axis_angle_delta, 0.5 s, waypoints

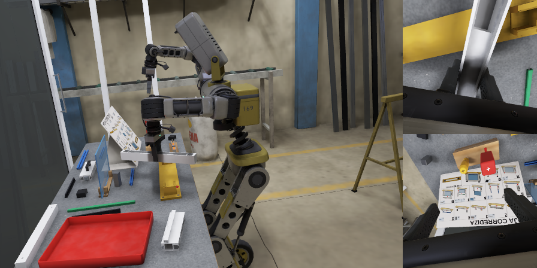R 364 -402 1131, 21 -14 -97, 1 99 -14, 110. L 354 10 873, 0 0 -100, 45 90 0, 32. Base. Camera 312 1485 1436, -11 -95 -31, -99 14 -8

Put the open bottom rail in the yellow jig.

right position: 0.0 0.0 0.0
left position: -2.3 -2.6 -1.1; rotation: 0.00 0.00 -1.00 34.0; gripper: 2.2
base: 0.0 0.0 0.0
